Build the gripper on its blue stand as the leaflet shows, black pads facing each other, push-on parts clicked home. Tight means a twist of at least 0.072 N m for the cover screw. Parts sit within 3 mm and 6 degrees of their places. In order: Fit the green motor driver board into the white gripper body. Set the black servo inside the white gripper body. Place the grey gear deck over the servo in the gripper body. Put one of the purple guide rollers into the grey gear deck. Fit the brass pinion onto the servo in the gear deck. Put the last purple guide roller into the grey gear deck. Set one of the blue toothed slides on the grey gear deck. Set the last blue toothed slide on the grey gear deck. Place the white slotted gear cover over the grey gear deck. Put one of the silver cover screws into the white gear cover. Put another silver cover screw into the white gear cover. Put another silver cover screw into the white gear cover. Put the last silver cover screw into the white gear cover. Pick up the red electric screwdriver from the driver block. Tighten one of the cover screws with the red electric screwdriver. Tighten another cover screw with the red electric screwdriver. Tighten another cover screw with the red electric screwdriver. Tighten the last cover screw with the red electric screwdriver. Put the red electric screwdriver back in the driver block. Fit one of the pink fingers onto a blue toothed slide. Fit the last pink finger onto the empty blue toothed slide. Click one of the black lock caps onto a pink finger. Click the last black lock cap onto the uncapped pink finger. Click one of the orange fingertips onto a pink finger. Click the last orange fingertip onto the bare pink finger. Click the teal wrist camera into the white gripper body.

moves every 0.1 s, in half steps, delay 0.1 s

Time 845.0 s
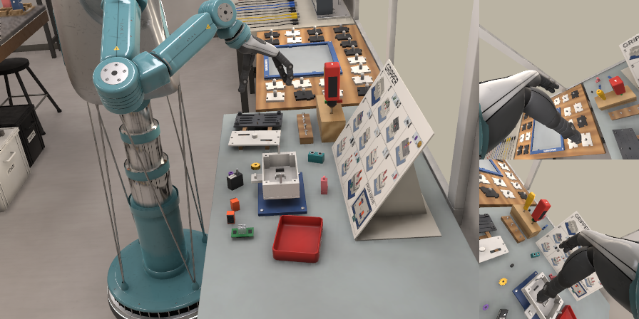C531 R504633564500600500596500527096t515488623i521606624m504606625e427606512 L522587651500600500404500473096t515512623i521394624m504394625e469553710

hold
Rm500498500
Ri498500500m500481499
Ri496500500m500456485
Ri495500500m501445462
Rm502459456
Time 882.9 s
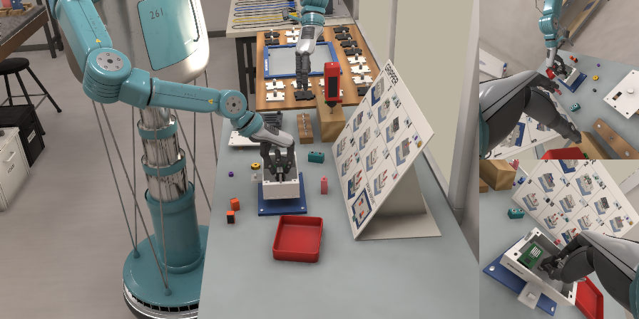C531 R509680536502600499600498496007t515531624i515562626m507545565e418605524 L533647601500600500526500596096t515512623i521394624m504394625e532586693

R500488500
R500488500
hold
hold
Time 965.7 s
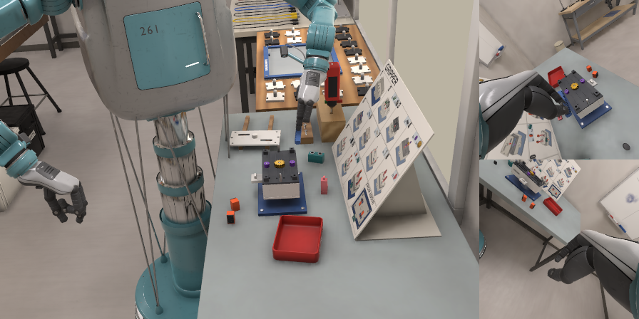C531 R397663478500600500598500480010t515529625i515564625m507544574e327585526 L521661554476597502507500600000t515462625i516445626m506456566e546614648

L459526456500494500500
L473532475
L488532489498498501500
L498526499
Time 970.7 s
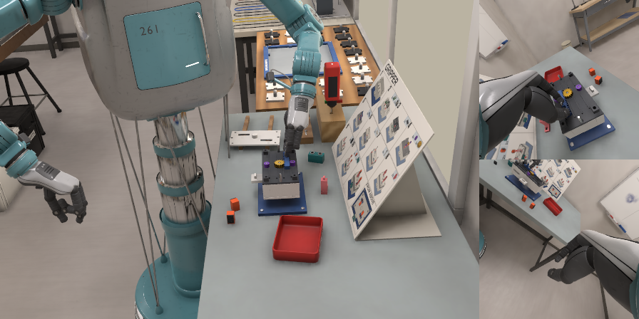C531 R397663478500600500598500480010t515529625i515564625m507544574e327585526 L515673548472596496498503600006t515468624i515439626m506456574e537624645

L499500502t500498500i501504500
Lt500495500i501506500
Li501507500
Lt500495500i501507499
L500500500t500499500i500504499
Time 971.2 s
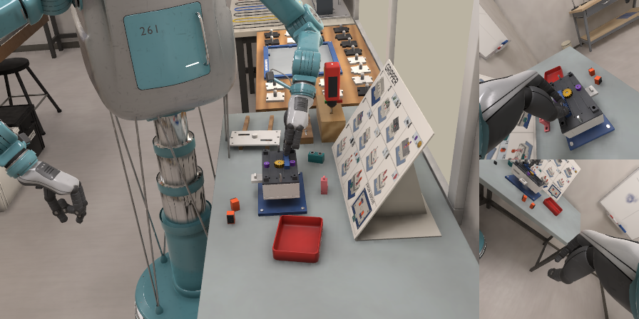C531 R397663478500600500598500480010t515529625i515564625m507544574e327585526 L515673548472596496498503600000t515464625i516444626m506456574e537624645

Lt500496499i500506498m500500499
Lt501494498i501506498m500500497
Lt500492498i501507498
Lm500500497
Lm500500497
Lm500500497
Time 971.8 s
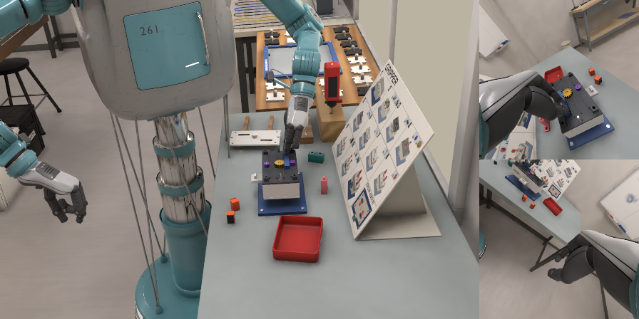C531 R397663478500600500598500480010t515529625i515564625m507544574e327585526 L515672548472596496498503600000t515463625i516445626m506456570e537624645

L500500500
L500496500t501494498m500500497
L500492500
L500486500
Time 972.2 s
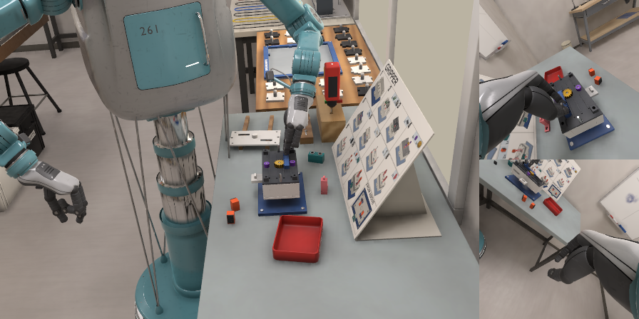C531 R397663478500600500598500480010t515529625i515564625m507544574e327585526 L515672548472596496498503600000t515463625i516445626m506456566e538623645

L500482500
L500486500
hold
hold
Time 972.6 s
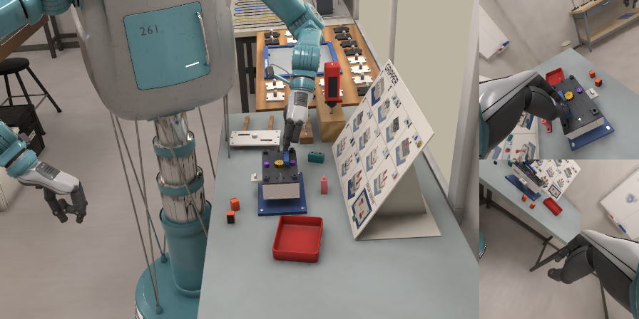C531 R397663478500600500598500480010t515529625i515564625m507544574e327585526 L515669548472596496498503600000t515464625i516445626m506456566e538623646

hold
L504502499498498515500
L508504498498498528500
L511504496498498534500
L511504496497498532500
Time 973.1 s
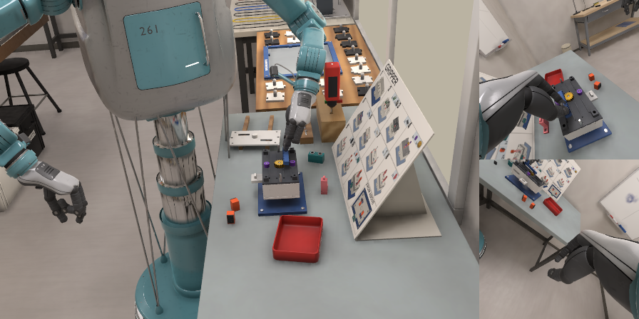C531 R397663478500600500598500480010t515529625i515564625m507544574e327585526 L515669548463593496496503600000t515464625i516445626m506456566e540621646

L508504498498498520500
L502506499
L500504500501500502500
L502502501502500499500
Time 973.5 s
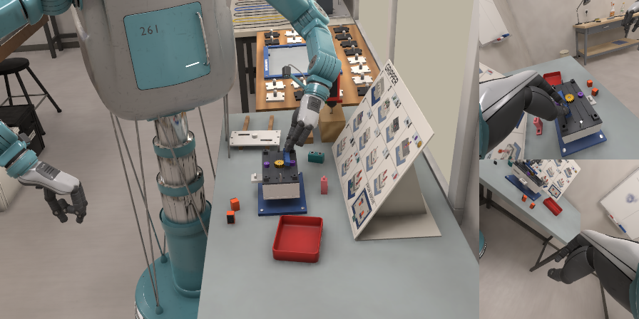C531 R397663478500600500598500480010t515529625i515564625m507544574e327585526 L516670547449586494495504600000t515464625i516445626m506456566e541620645

L500502500501500491500
L496502499500500485500
L494502500499500490500
L496502501499502496500
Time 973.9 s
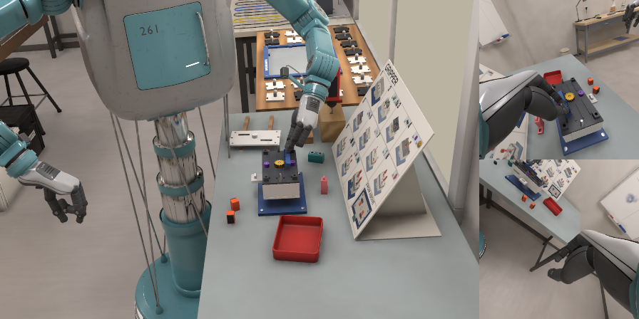C531 R397663478500600500598500480010t515529625i515564625m507544574e327585526 L516671547454589494495504600000t515464625i516446626m506456566e541621645

L498502501501502502500
L500504500501502504500
L500504500
L500504500
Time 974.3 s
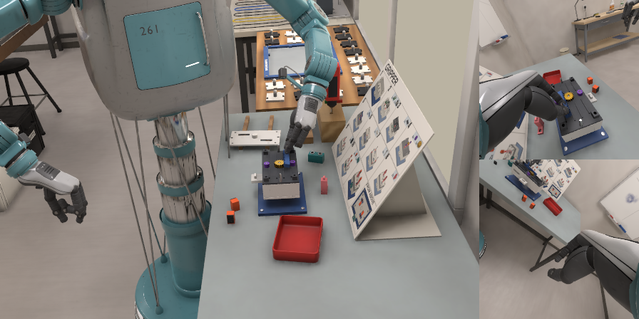C531 R397663478500600500598500480010t515529625i515564625m507544574e327585526 L516671547454588495496504600000t515464625i516446626m506456566e541621645

L502502499500498500500
L504500499499496498500
L500500500499498490500
L494502502499500484500
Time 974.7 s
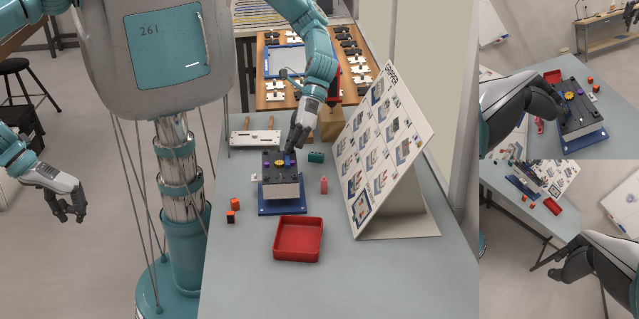C531 R397663478500600500598500480010t515529625i515564625m507544574e327585526 L516672547455589494495504600000t515464625i516446626m506456566e540621645

L490502501500500479500
L492502500500500481500
L496500499501500489500
L498500501499500496500
